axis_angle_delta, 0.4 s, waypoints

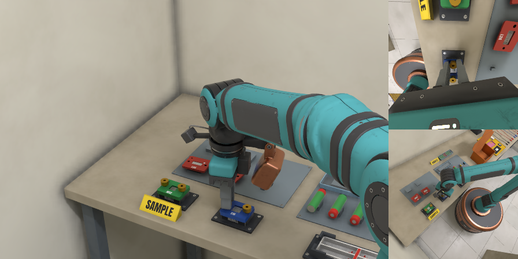R 597 62 44, 0 0 -100, 86 -51 0, 17. Camera -350 348 806, 83 -20 -51, -25 -97 -4

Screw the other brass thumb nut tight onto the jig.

position: 0.0 0.0 0.0; rotation: -0.01 0.01 -1.00 2.9; gripper: 0.9
